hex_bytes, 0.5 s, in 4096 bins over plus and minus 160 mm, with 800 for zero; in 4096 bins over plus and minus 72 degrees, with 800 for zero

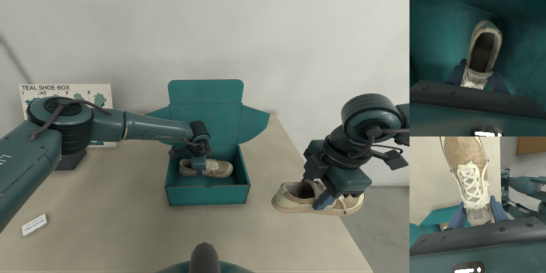R 251 348 219, -1 100 0, 4 0 -100, 48. L -21 502 439, 0 97 26, -3 -26 97, 48. Base. Head 0 39. Camera 562, 0 63 78, 100 0 0

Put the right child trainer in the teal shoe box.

800800800800800800A4880A80082F800800800578800800800800800
